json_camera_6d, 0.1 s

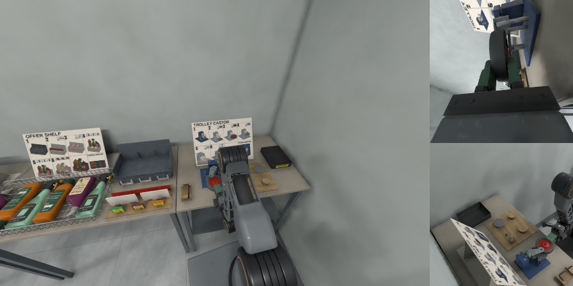R 13 251 791, -36 -63 69, -2 74 67, 24. Base. Camera 1582, 0 -78 -63
{"arm": {"position": [0.013, 0.251, 0.791], "rotation": [0.931, -0.229, 0.284, -0.021, 0.744, 0.668], "gripper": 0.024}, "base": [0.000, 0.000, 0.000]}

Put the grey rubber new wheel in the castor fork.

{"arm": {"position": [0.009, 0.250, 0.793], "rotation": [0.946, -0.205, 0.251, -0.019, 0.737, 0.675], "gripper": 0.018}, "base": [0.000, 0.000, 0.000]}
